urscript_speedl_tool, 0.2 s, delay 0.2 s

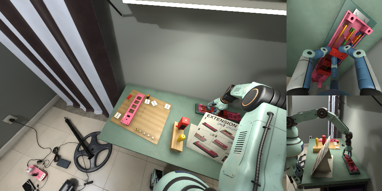R 579 748 414, 0 100 2, 30 -2 95, 26, tips 0 -19 147, 18 11 147, -19 11 147. Base. Camera 803, 0 79 61, 100 0 0

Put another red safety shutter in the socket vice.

speedl(in_tool([0.000, 0.000, 0.000, 0.00, 0.00, 0.00]), a=5)
rq_move(186)
set_thumb([0.000, -0.009, 0.000])
set_index([0.000, 0.000, 0.000])
set_middle([0.000, 0.000, 0.000])
set_base([0.000, 0.000, 0.00])
